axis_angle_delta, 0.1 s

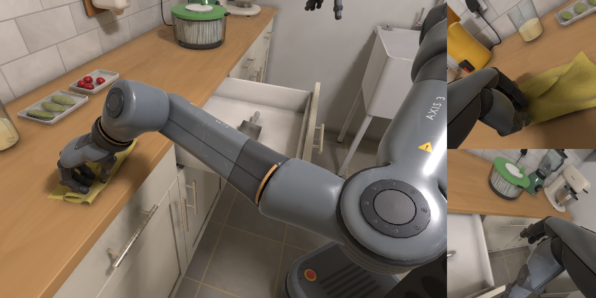R 530 16 393, 0 0 -100, 100 0 0, 96, tips 17 -13 122, 29 106 124, 6 107 125, -18 107 121. L 320 735 177, 10 3 -99, -39 -92 -7, 8, tips 17 -36 123, 25 -60 124, 6 -61 124, -14 -60 121. Camera -120 679 570, 68 -36 -64, -44 -90 3

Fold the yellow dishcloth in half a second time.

right position: 0.1 0.1 0.0
left position: 0.2 0.3 -0.3; rotation: -0.88 0.47 -0.01 0.2; gripper: 4.6; thumb: 0.1 2.7 0.0; index: 0.2 -1.7 0.0; middle: 0.0 -1.5 0.0; ring: -0.1 -1.2 0.0
